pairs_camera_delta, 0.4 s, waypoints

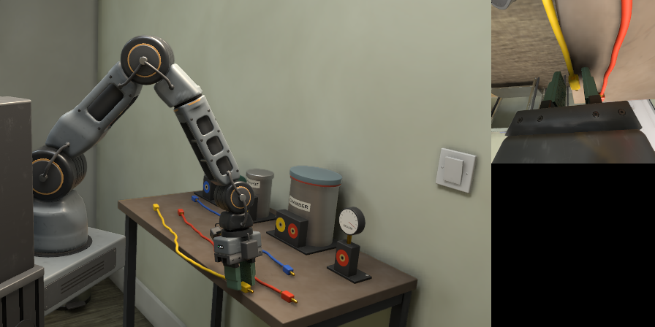R -10 258 1129, 8 100 5, 74 -10 66, 30. Base. Camera 530, 8 -97 -23

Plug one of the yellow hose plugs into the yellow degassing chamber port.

position x=+0 y=+0 z=+0 rotation rx=+0.0 ry=+0.2 rz=+0.1 grip=-30 | base forward=+0 left=+0 turn_left=+0.0
